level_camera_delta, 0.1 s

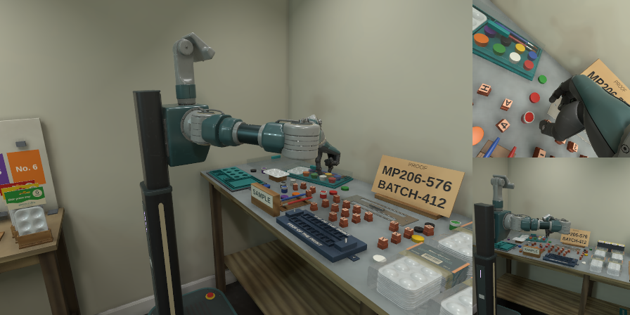R 349 369 1144, 0 100 -1, 86 1 51, 23, tips 15 20 124, 15 74 125, 6 43 74, -10 40 66, -21 39 59. Base. Camera 488, -1 25 97, 100 4 0

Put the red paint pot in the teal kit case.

R500537501500500500501t500500500i500500500m500500499r500500500l501500500 B500500500
